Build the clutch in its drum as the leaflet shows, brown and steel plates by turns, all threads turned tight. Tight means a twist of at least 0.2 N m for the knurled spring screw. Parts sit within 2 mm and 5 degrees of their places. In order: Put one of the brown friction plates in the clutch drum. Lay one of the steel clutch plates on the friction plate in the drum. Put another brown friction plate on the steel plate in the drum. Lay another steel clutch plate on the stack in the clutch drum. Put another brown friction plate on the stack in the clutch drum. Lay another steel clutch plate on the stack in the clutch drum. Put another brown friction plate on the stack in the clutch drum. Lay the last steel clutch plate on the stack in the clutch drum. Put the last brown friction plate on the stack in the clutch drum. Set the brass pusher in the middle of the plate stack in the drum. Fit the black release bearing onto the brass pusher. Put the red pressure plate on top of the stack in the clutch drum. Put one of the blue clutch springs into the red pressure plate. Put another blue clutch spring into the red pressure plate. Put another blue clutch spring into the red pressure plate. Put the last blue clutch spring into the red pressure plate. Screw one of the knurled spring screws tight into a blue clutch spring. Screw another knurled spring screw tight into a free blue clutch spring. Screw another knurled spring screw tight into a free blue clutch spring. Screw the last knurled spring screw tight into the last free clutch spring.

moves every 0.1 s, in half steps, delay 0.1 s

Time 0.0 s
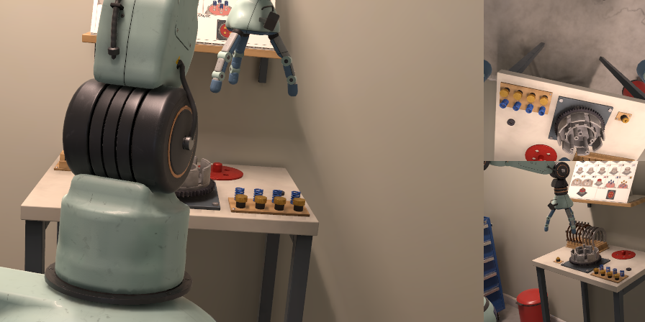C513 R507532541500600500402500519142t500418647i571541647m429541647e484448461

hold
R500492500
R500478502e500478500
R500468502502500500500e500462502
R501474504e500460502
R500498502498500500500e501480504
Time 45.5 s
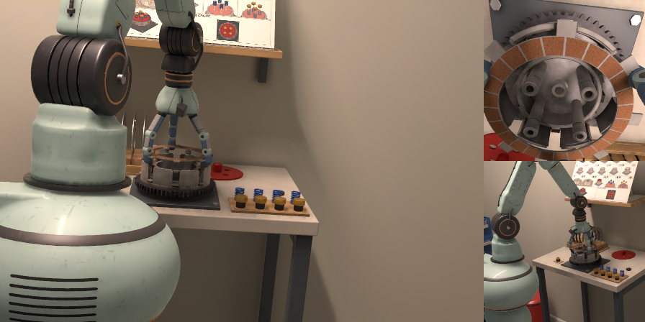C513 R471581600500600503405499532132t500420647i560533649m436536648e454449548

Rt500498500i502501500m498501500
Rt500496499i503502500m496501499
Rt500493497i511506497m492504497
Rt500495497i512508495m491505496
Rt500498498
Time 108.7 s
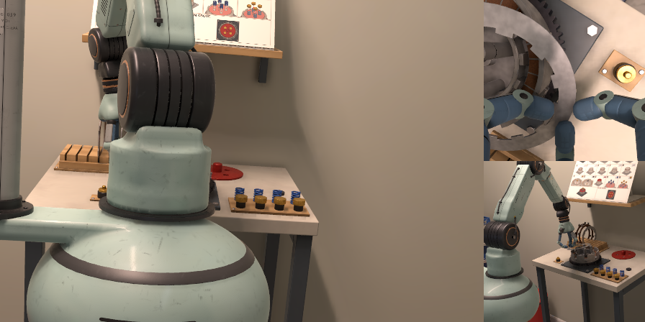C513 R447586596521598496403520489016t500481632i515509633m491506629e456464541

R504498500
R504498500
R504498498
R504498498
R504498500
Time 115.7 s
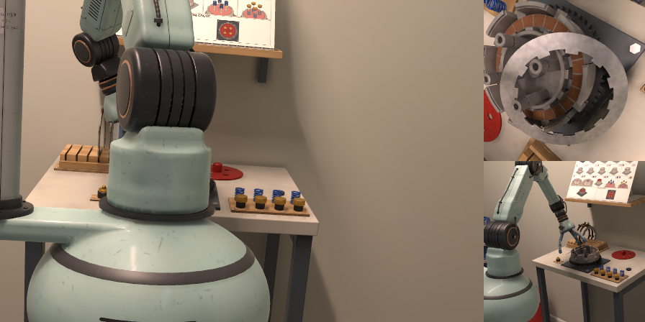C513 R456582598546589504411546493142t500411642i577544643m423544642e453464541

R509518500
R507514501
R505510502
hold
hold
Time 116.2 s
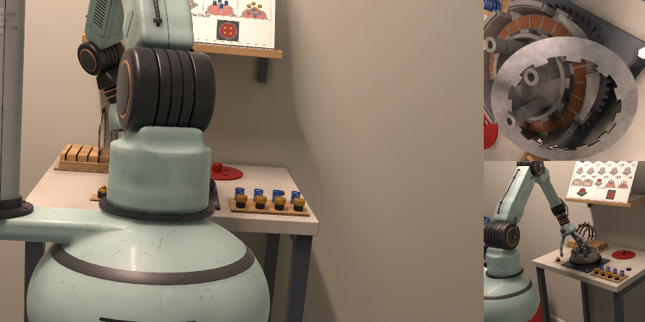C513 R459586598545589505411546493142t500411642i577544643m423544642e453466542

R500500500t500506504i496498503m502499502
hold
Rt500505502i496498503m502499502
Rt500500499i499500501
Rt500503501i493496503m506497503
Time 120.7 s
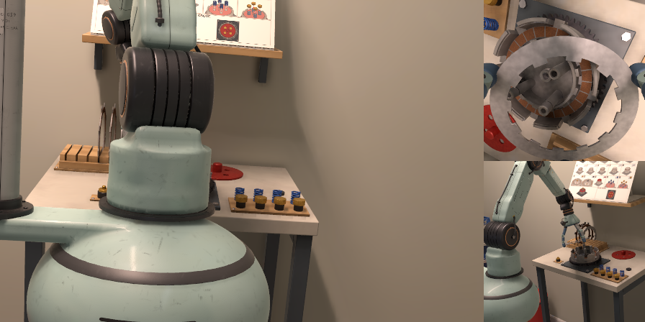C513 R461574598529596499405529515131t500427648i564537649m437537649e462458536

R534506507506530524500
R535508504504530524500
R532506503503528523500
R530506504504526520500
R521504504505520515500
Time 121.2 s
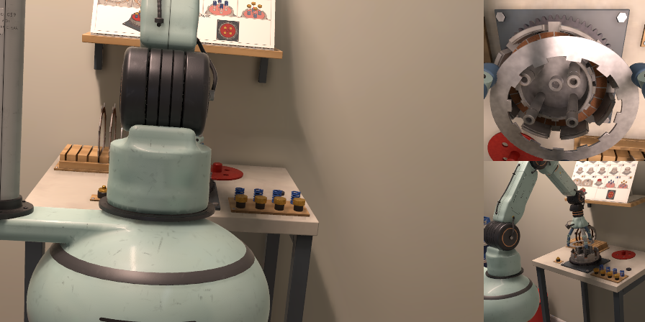C513 R469576600509600499409509540131t500427648i564537648m437537648e472456536

R513502501502512510500
Rm521487504
hold
R500500500
R500500500
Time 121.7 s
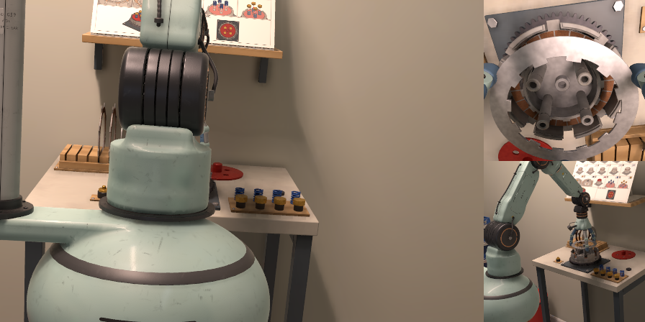C513 R472576600499600500414499551131t500426648i563537648m436537649e475456536

hold
R500504500
R500508500
R501516497
R503520497
R502516499
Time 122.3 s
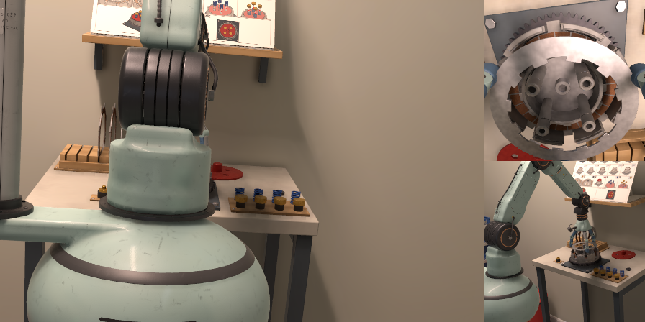C513 R473579600499600500414499551131t500426648i563537648m436537649e475457537

R502510499500502500500
R500506500
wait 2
R500498500
Rt500512502i484491503m517492503
Rt500504501i495497502m506497502
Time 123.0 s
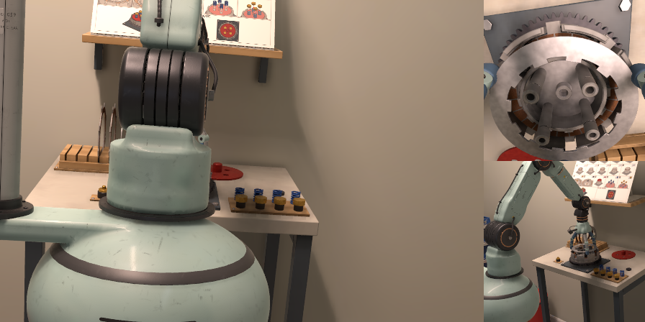C513 R473581600499600500415499552132t500426648i563537648m436537648e475458538

Rt500499500i501501500m499500500
Rt500497500i502501500m497501500
Rt500495500i503502499m496502499
Rt500492499i506503498m494504498
Rt500494499m496502499
Rt500497499m497502499
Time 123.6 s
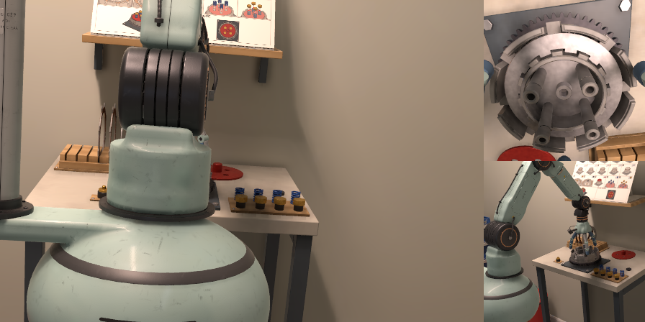C513 R473581600499600500415499552142t500418647i569540647m430540647e475458538

hold
hold
R500494500
R500486500
R500474500
R500468500
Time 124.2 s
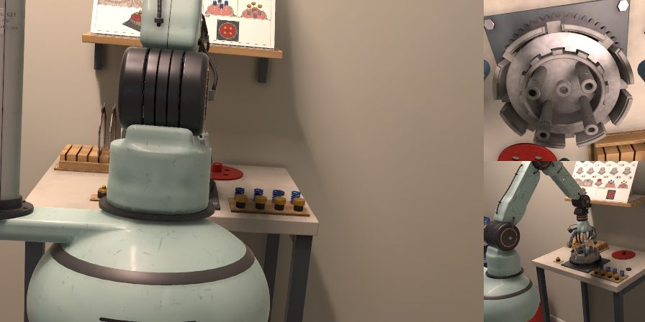C513 R473579600499600500415499552142t500417647i571541646m429541647e475457537

R500472500
R500482500
R500490500
hold
R500500500
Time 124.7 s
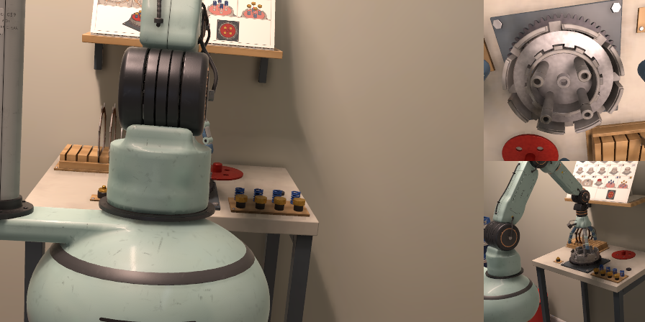C513 R473573600499600500415499552142t500417647i571541646m429541647e476455534

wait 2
R502500499
R505500496 B501502500
R507500495 B503503500
R507500495 B504504500
R509500496 B504505500
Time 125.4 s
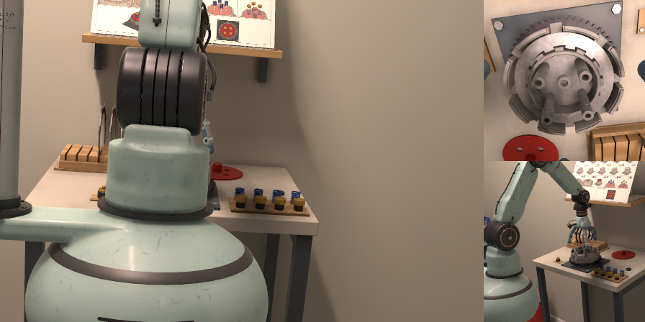C513 R473573600499600500415499552142t500417647i571541646m429541647e475454534

R514500492 B505506500
R517500488 B506507500
R517500488 B507508500
R517500488 B507509500
R520500487 B508509500
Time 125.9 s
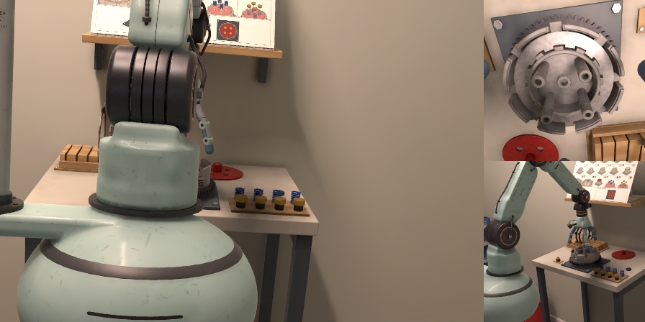C513 R473573600499600500415499552142t500417647i571541646m429541647e473453535

R524500485 B508510500
R526500484 B509511500
R523500483 B510512500
R525500482 B510512500
R528500483 B510512500
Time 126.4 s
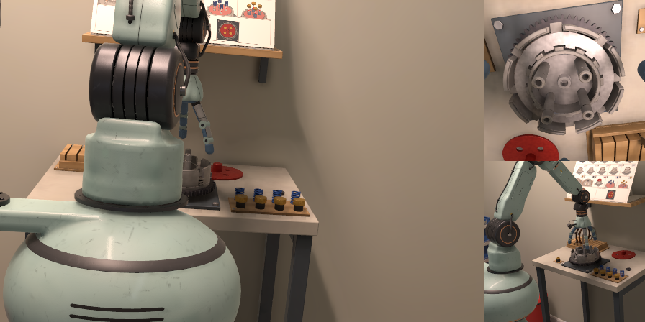C513 R473573600499600500415499552142t500417647i571541646m429541647e469452537

R529500481 B511512500
R529500481 B511513500
R527500482 B511513500
R527500482 B511513500
R527500482 B511513500
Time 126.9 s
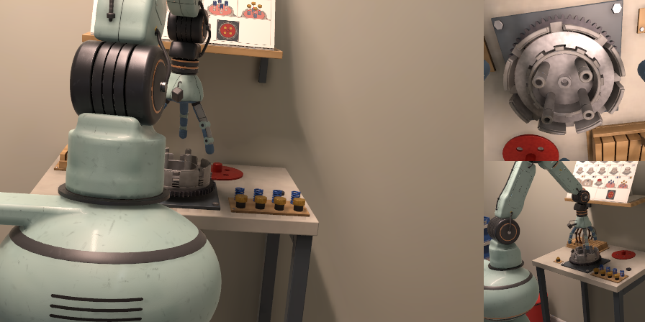C513 R473574600499600500415499552142t500417647i571541646m429541647e465450539

R528500483 B510513500
R527500482 B510512500
R525500482 B510511500
R523500483 B509511500
R522500486 B508510500
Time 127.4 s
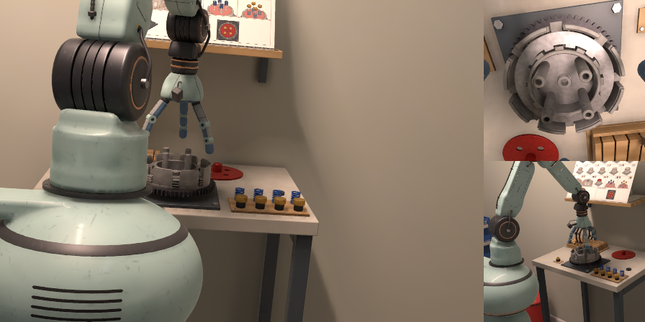C513 R473573600499600501415499552142t500417647i571541646m429541647e460449541

R521500484 B508510500
R520500487 B508509500
R517500490 B507508500
R516500491 B506507500
R515500489 B505506500
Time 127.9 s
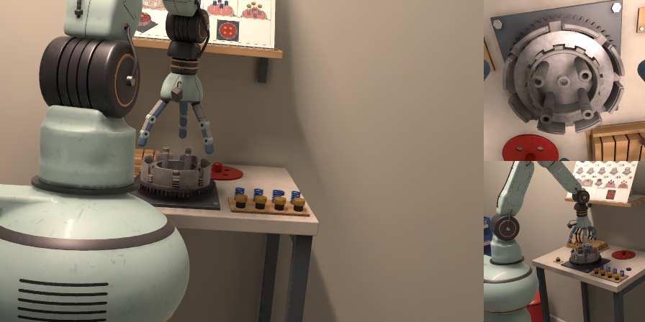C513 R473574600499600500415499552142t500417647i571541646m429541647e456448543

R511498491 B504505500
R508500494 B503504500
R507500497 B503503500
hold
hold
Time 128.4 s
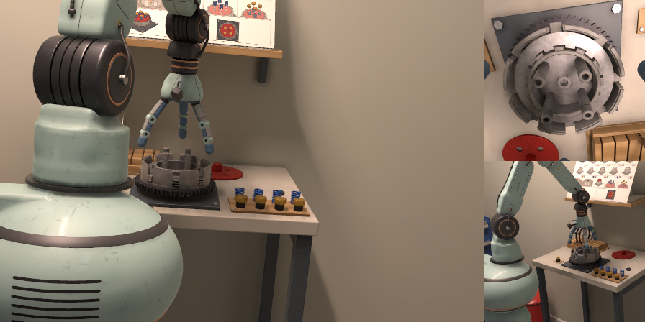C513 R473573600499600500415499552142t500417647i571541646m429541647e455447544

hold
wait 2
R500500500
hold
hold
R485496500499498494500t500489493i510506493m490506493
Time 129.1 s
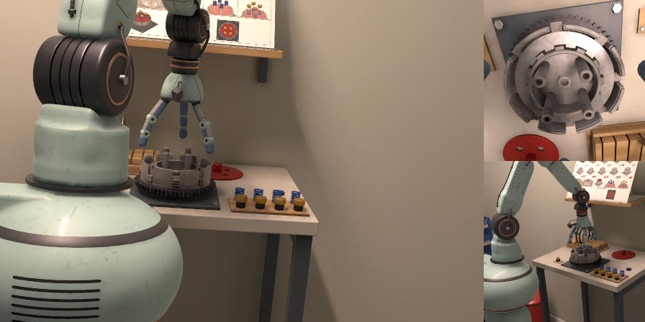C513 R473573600499600500415499552142t500417647i571541646m429541647e455447544

R466490502498494486500
R435482502497488473500
R410474500495484463500
R395470500497482458500
R394470503496480456500
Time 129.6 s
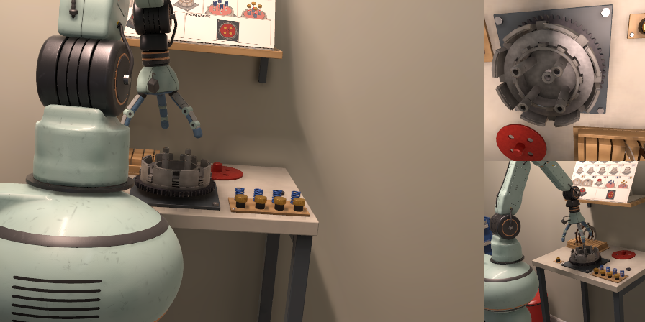C513 R461570600518598498412517545142t500406640i581547640m419547640e445445542

R393470506494480452500
R394474508494480452500
R398480512494480452500
R404488521494480452500
R416502537492482453500
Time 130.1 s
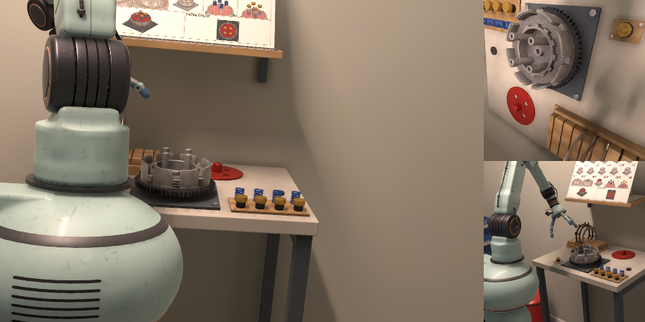C513 R434561602559581502422556527142t500406639i581547639m419547640e425450546

R428516554490486452500
R439528571489488450500
R453538582489488450500
R461546589489488450500
R465548594489488450500
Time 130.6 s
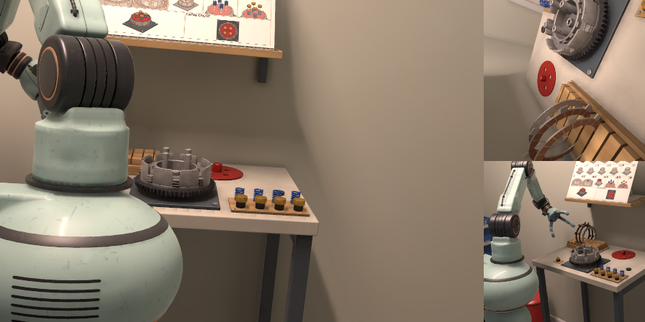C513 R416563615586551506449585513142t500406639i581547639m419547640e400476564

R469548593490490452500
R474546584491490456500
R484536564494492466500
R494522540495494478500
R502512519
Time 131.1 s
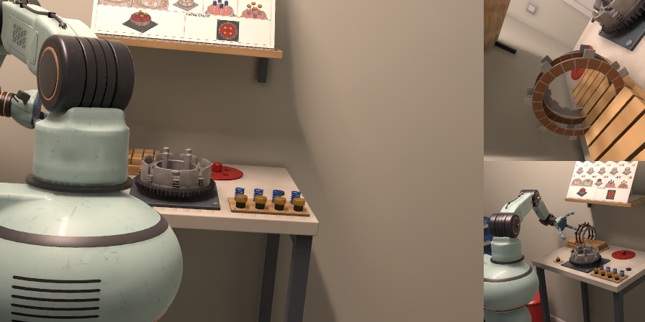C513 R407573639599512511488599502142t500406639i581547639m419547640e389519576

R503508507498498496500
R503502501
hold
hold
hold
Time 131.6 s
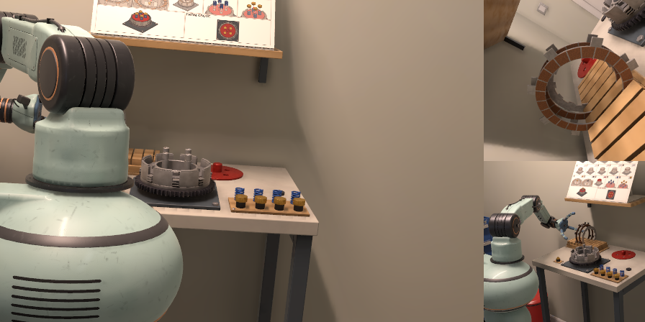C513 R406575643599505513495600500142t500406639i581547639m419547640e389525577

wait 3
R507506501500502500500
R514514502
R527526506500502500500
R538534507499502503500
R543532507499502503500
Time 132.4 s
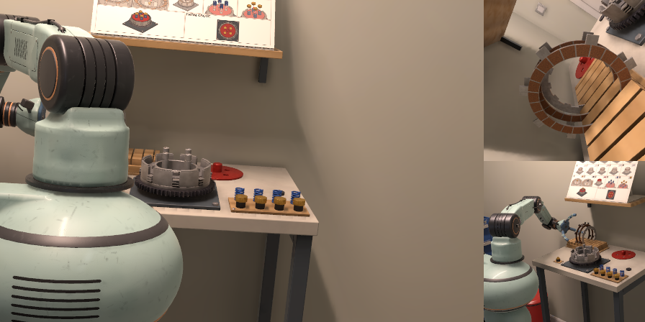C513 R409578643599505512495600500142t500406639i581547639m419547640e390527578

R542526506
R537518505
R532512503
R523506503
R516504502
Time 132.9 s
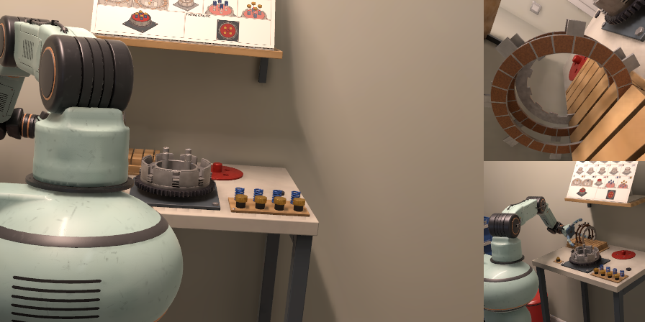C513 R419584645599506511494600500142t500406639i581547639m419547640e395527581

R507500501
hold
hold
Rt500508505i496497503m507496504
hold
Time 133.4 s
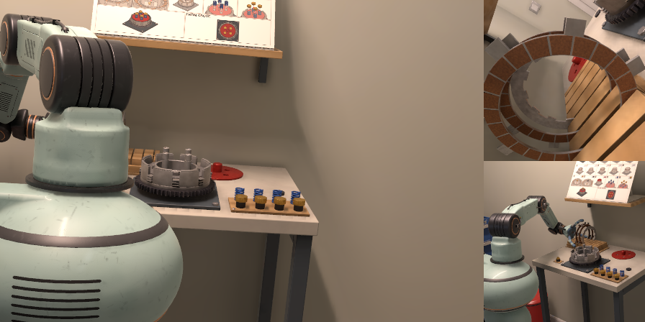C513 R422584645599506511494600500142t500406640i581547639m419547640e396526582

Rt500507504i496497503m506497504
Ri496498503
Rm502499501
Rm503498501
Rt500506502i490494504m511494505
